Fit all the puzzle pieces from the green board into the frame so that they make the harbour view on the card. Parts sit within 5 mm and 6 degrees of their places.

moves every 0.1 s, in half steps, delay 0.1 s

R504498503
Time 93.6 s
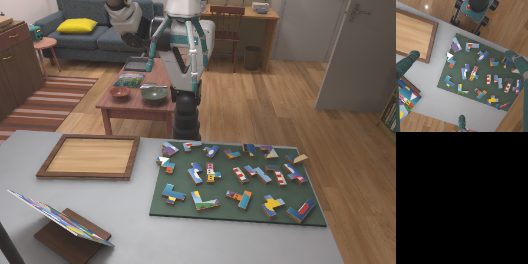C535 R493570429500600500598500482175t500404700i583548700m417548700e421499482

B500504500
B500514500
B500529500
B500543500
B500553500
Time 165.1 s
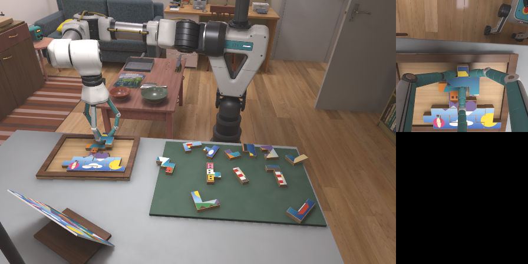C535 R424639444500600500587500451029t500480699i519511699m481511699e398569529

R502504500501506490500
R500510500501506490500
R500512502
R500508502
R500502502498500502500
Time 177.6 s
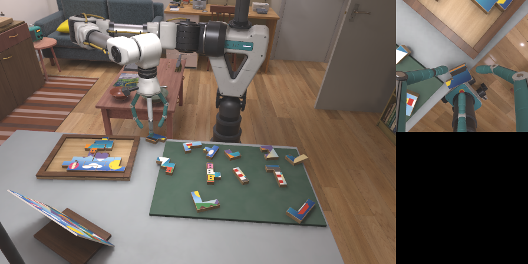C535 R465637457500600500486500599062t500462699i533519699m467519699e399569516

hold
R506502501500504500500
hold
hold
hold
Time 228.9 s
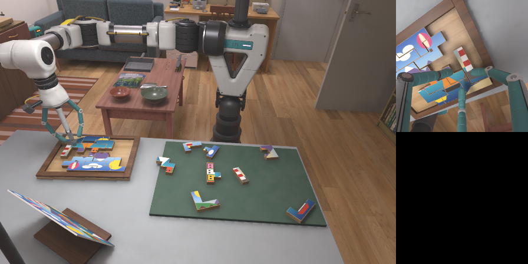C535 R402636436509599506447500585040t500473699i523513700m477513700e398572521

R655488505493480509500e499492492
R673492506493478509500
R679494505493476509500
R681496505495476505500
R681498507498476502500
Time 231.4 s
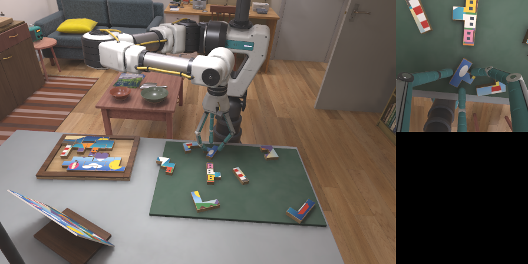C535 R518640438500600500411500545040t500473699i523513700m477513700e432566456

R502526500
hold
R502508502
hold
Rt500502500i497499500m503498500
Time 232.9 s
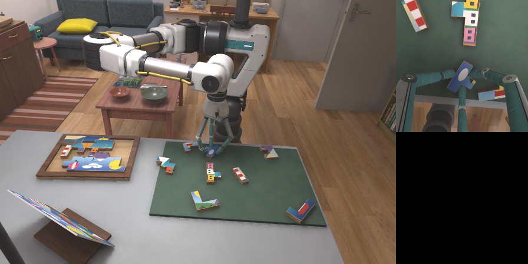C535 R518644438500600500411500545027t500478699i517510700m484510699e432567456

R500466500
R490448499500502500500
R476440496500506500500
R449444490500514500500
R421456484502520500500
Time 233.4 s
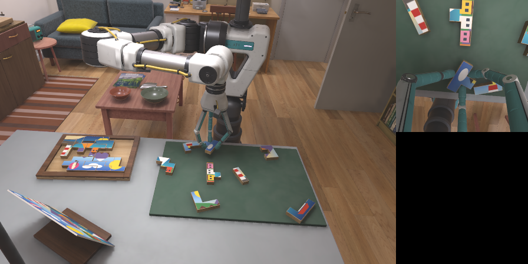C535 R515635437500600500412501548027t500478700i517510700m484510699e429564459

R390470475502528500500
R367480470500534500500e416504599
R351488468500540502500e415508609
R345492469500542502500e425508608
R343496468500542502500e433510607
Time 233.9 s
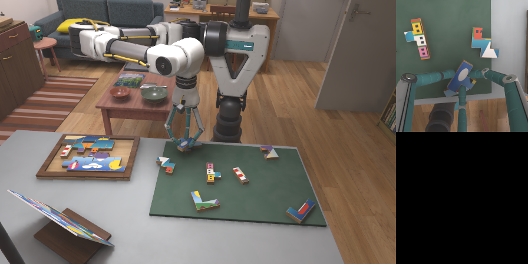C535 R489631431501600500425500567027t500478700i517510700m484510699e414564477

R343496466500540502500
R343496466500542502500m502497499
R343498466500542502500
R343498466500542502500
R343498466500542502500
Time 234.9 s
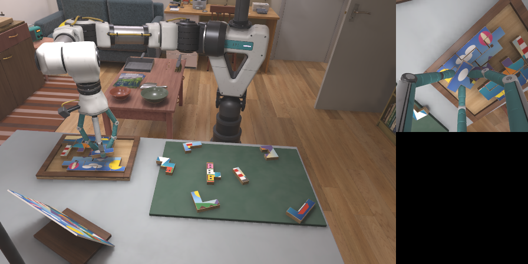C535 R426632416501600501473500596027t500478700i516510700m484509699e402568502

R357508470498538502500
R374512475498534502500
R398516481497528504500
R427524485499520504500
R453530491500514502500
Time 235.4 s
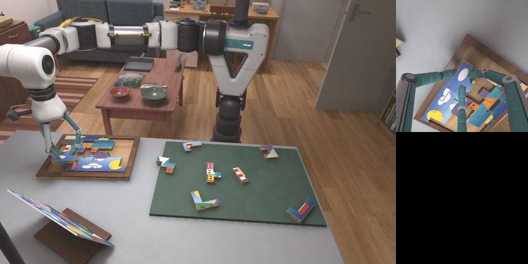C535 R403635412501600500494500600027t500478700i516510700m484509699e402569501

R475524494
Ri497496499m502499500
hold
hold
hold
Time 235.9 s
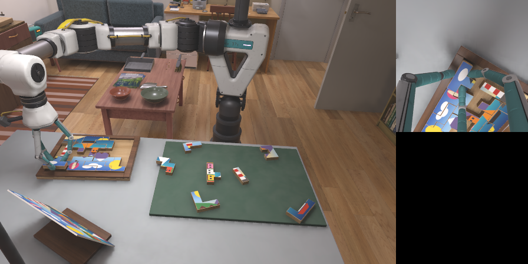C535 R398639410500600500499500600027t500478700i516510700m484510699e402570500

R500500502500496502500
R497506504500494500500
R497510504500494500500
R499510504
R503506505
R505502507
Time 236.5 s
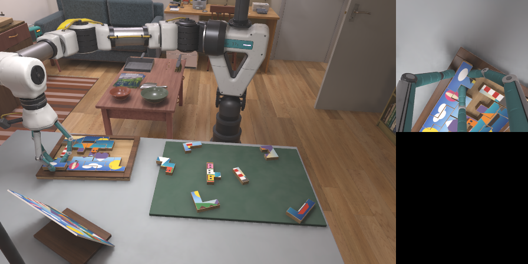C535 R397640411500600500496500600027t500478700i516510700m484510699e402570500

R505500507503500494500
R501500504506500489500
R500500500506500487500
R498500500506498489500t500502499i497498499
R500500500503500492500t500501500i499499500m500499500
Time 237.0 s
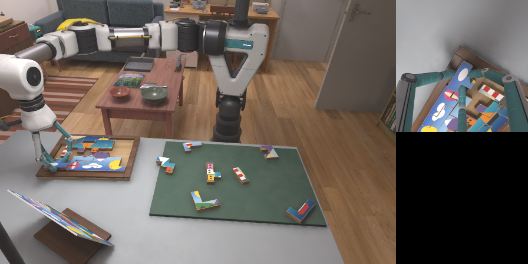C535 R397641411506600503496497600027t500478700i517510700m484510699e403571498

Rt500499500i501500500m499500500
R502498500500500498500t500499500i501501500m499501500
Rt500498500i502501500m498501500
Rt500498500i502501500m497502500
Rt500498500i502501500m496502501
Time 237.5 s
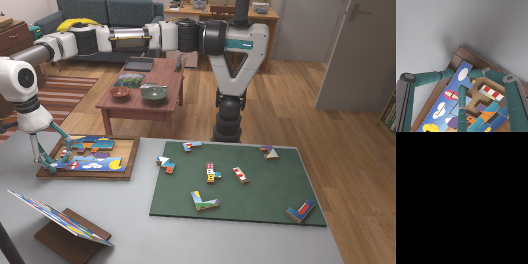C535 R397641411508600504495496600031t500476700i518511700m483510699e403571497

Rt500499500i502501500m496502501
hold
Rt500501500m498501500
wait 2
R504484503t500502500i499500500
R506472503m500499500
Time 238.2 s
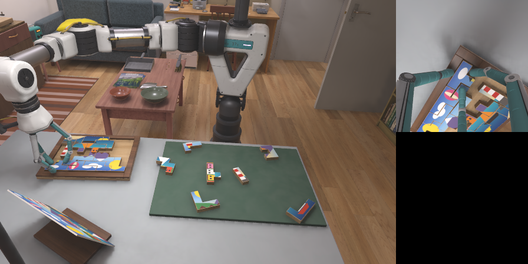C535 R397641411508600504495496600035t500476700i521512700m479512700e403571497

R516460498499506504500
R531460495499512506500m501499500
R559466487499522508500
R586474477499532508500e507486483
R618482467499546508500
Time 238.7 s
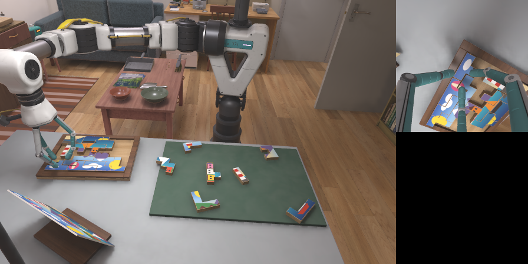C535 R404635409505600503505497600033t500477700i520512700m480511699e404569497

R643488461499556508500
R660490455497562508500
R667492454497566508500
R669496455497568506500
R669498455500568502500e547490416
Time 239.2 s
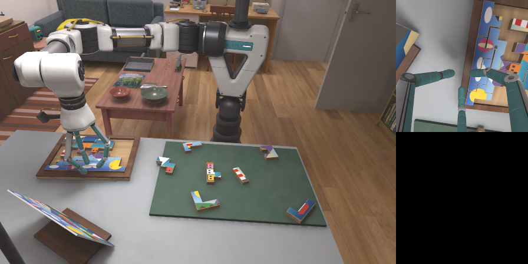C535 R434633400500600500545500589033t500477700i520512700m480511699e409567485

R669498453500568500500e556490409
R667496452500568498500e562490408
R667498454500568500500e571494405
R667500454500568500500e576496408
R667500452498568500500e587496406
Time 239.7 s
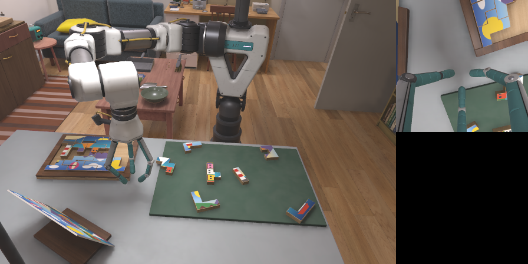C535 R466633390499600501580500560033t500477700i520512700m480511699e422564466

R667502452498568500500e595494409
R662504456498566500500
R654506458498562500500
R633508463500554498500
R610512470500544498500
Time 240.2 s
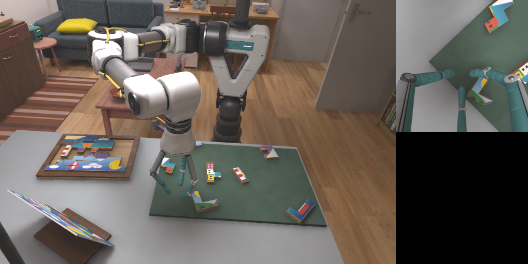C535 R495635382499600500597501524033t500477700i520512700m480511699e437563452

R580518480498532498500
R554524488498522500500
R529520494
R514512498
hold
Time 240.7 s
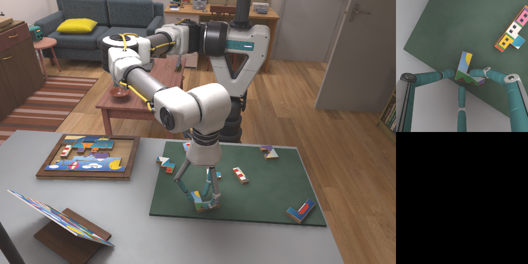C535 R508639378500600500600500505033t500477700i520512700m480511699e449565444

hold
hold
R502510500
R502522500500502500500
R502528502
R504524503
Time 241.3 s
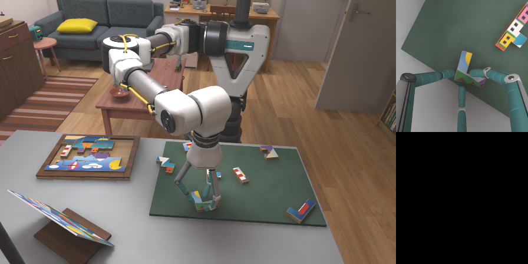C535 R508641377500600500600500504033t500477700i520512700m480511699e449567444

R504516503
hold
hold
Rt500503500i497498500m502499500
Rt500505500i495497500m504498500
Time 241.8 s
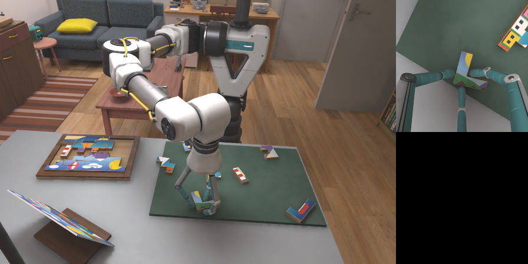C535 R508644377500600500600500504033t500477700i520512700m480511699e449568444

Rt500505500i496497500m504498500
Rt500503499i497498499m503499499
Ri496497498m503498499
hold
hold
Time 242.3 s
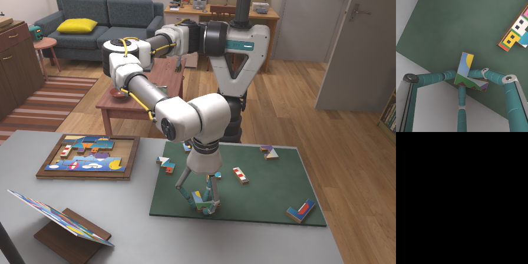C535 R508644377500600500600500504025t500481699i516510700m483510699e449568444

R502482502i497498499m503499499
R502464502500498500500
R495446507500490500500
R488438514500480500500
R474444524500464500500
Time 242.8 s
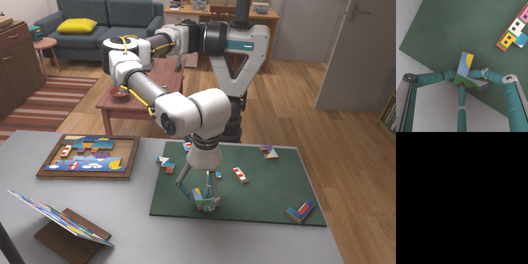C535 R508639378500600500600500507025t500481699i516510699m483509699e448565445

R460456535500446500500
R445470546500426500500
R433480555500410500500
R424486561500398500500
R421492565500394500500
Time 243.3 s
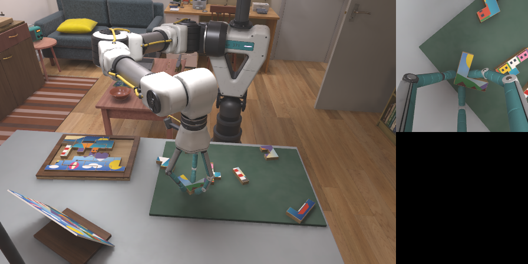C535 R498632385500600500587500549025t500481699i516510699m483509699e436563453

R421494567500392500500
R421496567500390502500
R421496567502390502500e431504571
R421498567502390502500
R421498567502390500500
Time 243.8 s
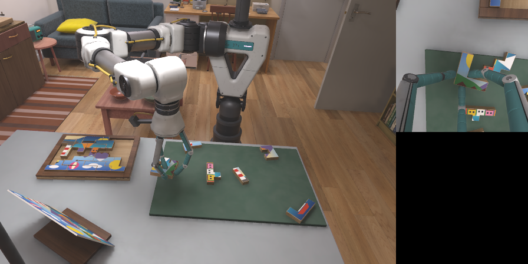C535 R484631397500600499538500592025t500481699i516510699m483509699e424564463

R421498567502390500500
R421500565502390500500
R421500565500390500500
R421500565500390500500
R421502567500392500500e452512590
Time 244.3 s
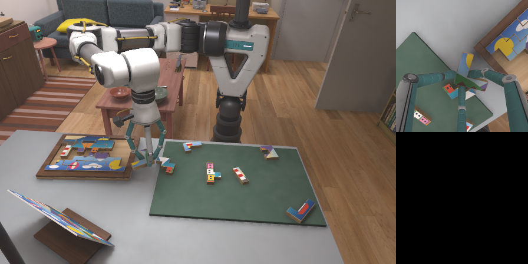C535 R467632410500600500465500594025t500481699i516510699m483509699e412566479

R423504565500394500500e456508592
R428508562502400500500
R439512554502412500500
R449516543500426500500
R465524531500446500500
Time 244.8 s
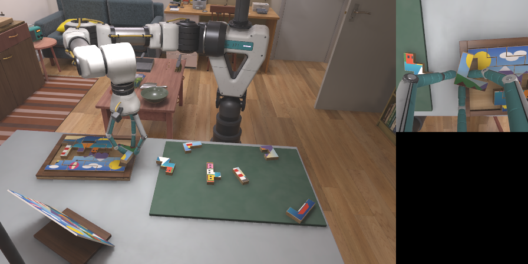C535 R451633423500600500410500544025t500481699i516510699m483509699e403569498

R476530523500464502500
R490524513500480502500
R497514506
hold
R502500502
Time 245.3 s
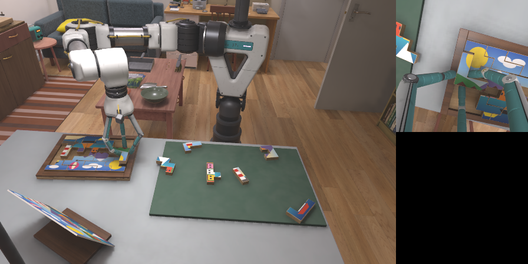C535 R447638426500600500403500524025t500481699i516510699m483509699e401571502

hold
hold
R502502502
R500506502500498500500
R500510502
R500510500
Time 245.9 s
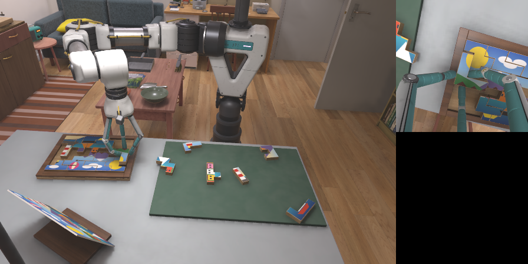C535 R446640426500600500403500524025t500481699i516510699m483509699e401571503

R500506500
R498502500498500500500
R499502504488500502500
R501502508477500505500
R502502510473500506500
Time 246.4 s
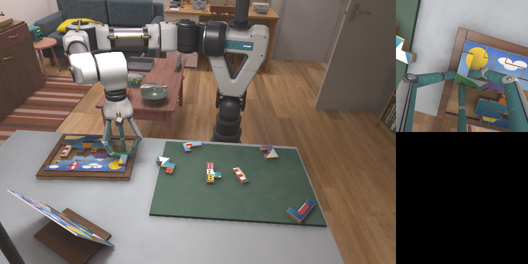C535 R446641426499600495403500523025t500481699i516510699m483509699e401572506

R504502511475500506500i498499500m502498500
Rt500501500i499500500m500499500
R504500503491500503500t500499500i500501500m500501500
Rt500498500i501501500m499501500
Rt500498500i502501500m498501500
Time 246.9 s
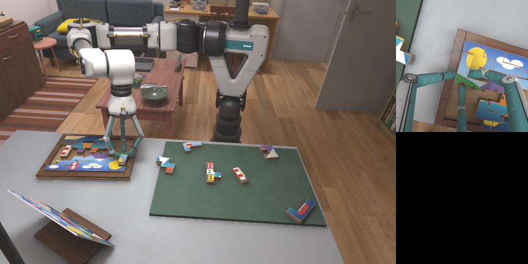C535 R446641426496599484403500523027t500480699i517510699m482510700e399572512

hold
Rt500499500m500501500
R502498498i501500500
R503496496i501500500
Ri502500500
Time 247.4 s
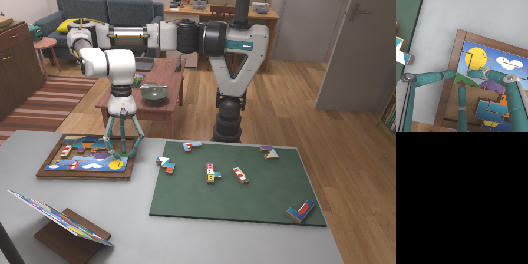C535 R446642426496599484403500523030t500478699i518511699m481511700e399572511

Rm500499500
hold
R502498500
Rm500501500
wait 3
R504484503t500496500i503502500m497501500
R506470501
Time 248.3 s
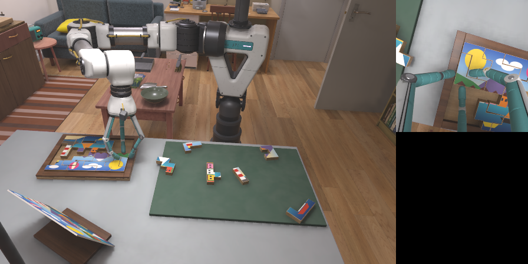C535 R446642425496599484403500523032t500478699i520511699m481511700e399572511

R516460498504504499500m497501500
R531458493509510497500
R557466484513518496500e516484436
R584474476513526494500e525482413
R616484471513536494500e539480389
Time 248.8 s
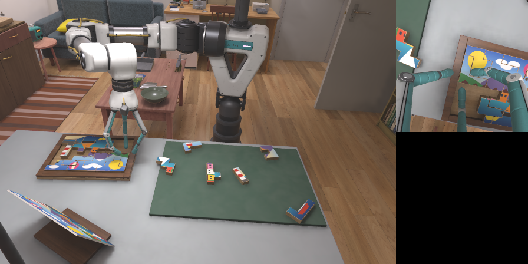C535 R449636425497599487404501528039t500474699i522513699m477513700e401570506

R641488465513546494500
R657494463513550494500
R666496460513554494500
R665498462509554495500
R665500464505554497500e593490376
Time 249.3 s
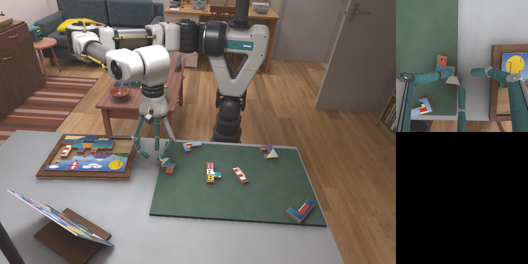C535 R476634418499600497416501555039t500474699i522513699m477513700e412567480

R661502465502552498500
R653504466500550500500
R634508472500544500500
R611514476498536500500
R581520484498526498500
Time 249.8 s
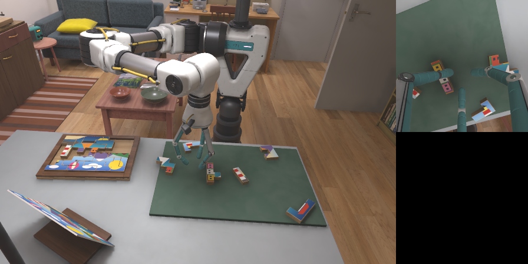C535 R507635411499600501440499580039t500474699i522513699m477513700e431565456

R554524490498518498500
R531520497
hold
hold
hold
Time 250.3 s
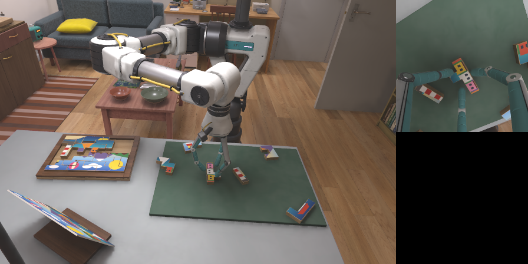C535 R518639408500600500451500587039t500474699i522513699m477513700e439567450

hold
R502510502
R504522503
R504528503
R504524503
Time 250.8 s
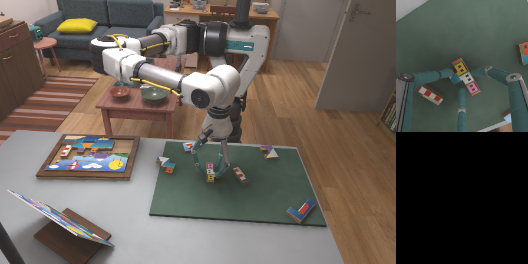C535 R518641408500600500451500587039t500474699i522513699m477513700e439568450

R502516502
hold
R502502500
Rt500503500i498499500m503499500
Rt500505500i496498500m505498500
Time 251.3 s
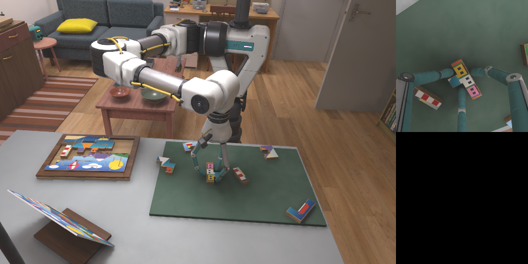C535 R518644408500600500451500587038t500475699i522513699m478512700e439570450

Rt500505500i496498500m505497500
Rt500501500i499500500m501499500
Rt500503499i496498499m503498499
hold
Ri496497499m503498499
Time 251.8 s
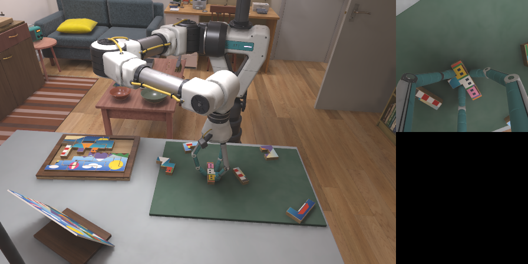C535 R518644408500600500451500587028t500480699i519512699m483509699e439570450

hold
hold
R502482502
R500466502
R491446507500494502500
R474438510500484502500
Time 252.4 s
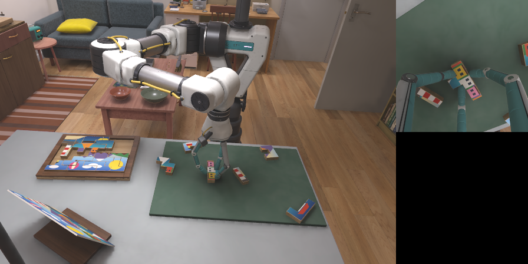C535 R517640409500600500450500587028t500480699i518511699m483509699e439568450

R449444519500470500500e456476536
R421458525500456500500e435482555
R389472536500438500500
R368480543500426500500
R351488548502416500500
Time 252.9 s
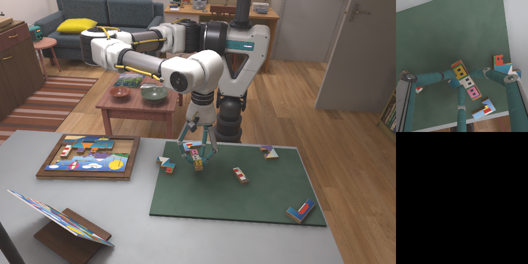C535 R501632413500600499426501567028t500480699i518511699m483509699e426565462

R345494550502412500500
R343496549502410502500
R345498550500410502500
R345500550500410502500
R345502551500410502500e437514636
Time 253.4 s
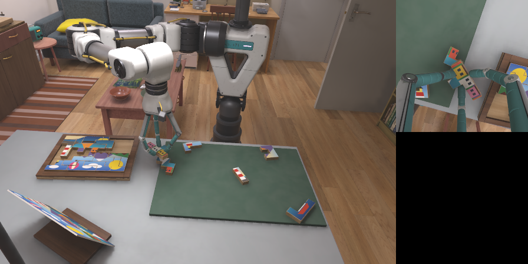C535 R470632423500600500401501513028t500480699i518511699m483509699e408568486

R349504548500414500500e448508634
R357506547500418500500e459512623
R377510540500428502500e470516605
R398516533502440502500e480514582
R428524524502456502500
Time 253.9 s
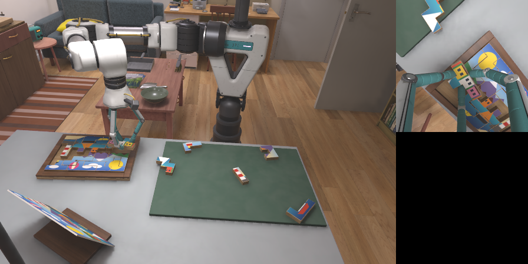C535 R442634431501600500408500460027t500480699i518511699m483509699e400571509

R453530517502470502500
R474526510
R489514506500492502500
hold
hold
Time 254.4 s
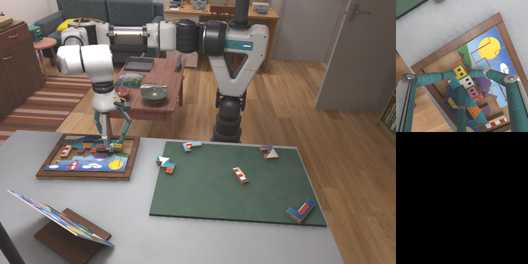C535 R435638433500600500414500449027t500480699i518511699m483509699e399572514

hold
R504502501
R504506501
R504510503i497497499m502501500
R502510502
R500508502
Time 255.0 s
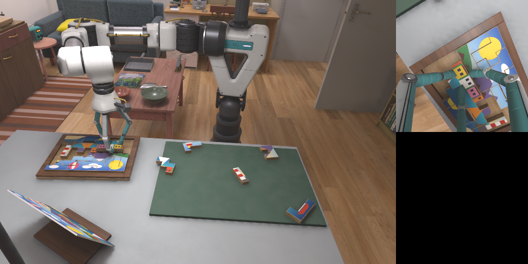C535 R436640433500600500414500448028t500480699i519511699m484509699e399572514

R498504502500502502500m502499499
R501502504494502511500
R507500505489502521500
R511500508486500526500
R511500506486500524500i497498499m501500500
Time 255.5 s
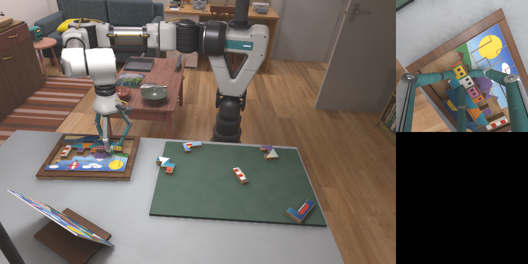C535 R435641434495600498414495449027t500480699i519511699m484509699e399572514

R510500503491500517500t500501500i499499500
Rt500499500i501500500m499500500
Rt500498500i501500500m499501500
Rt500498500i502501500m498501500
R502498502t500498500i502501500m498502500
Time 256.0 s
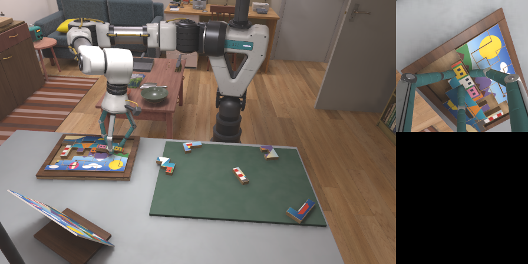C535 R435641434484598492415483450029t500479699i519512699m483509699e399572514

Ri503501500
hold
hold
R498498502
R494498501
hold
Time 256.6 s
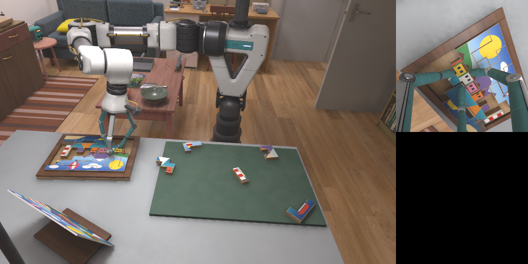C535 R435641434484598492415483450034t500477699i522512699m481511699e399572514

hold
hold
hold
R502484502t500496500i504503501m496502500
R504472501i505503501m495503500
R513462496501506496500t500497500i503502500
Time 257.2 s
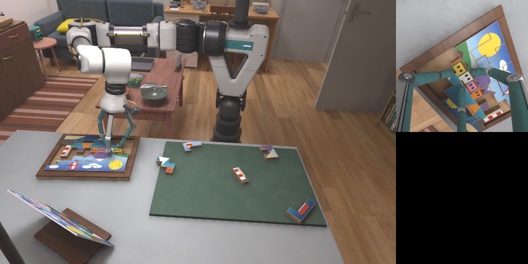C535 R434641434484598492415483450040t500474699i524514700m478512699e399572515

R526460492501514490500t500498500i500500499
R549466483502528486500m499501500
R571474474502540484500i499499500
R598484464502556484500e518490422
R622490458502570484500
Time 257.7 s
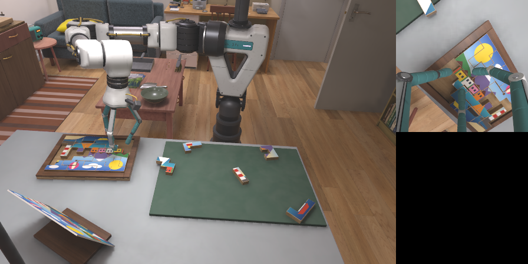C535 R444634430492600496406491468044t500471699i525514699m475514699e401570506

R634494453504578484500
R641498450504582484500
R639502452502580488500
R634504455501576492500e552496399
R617508463499568496500
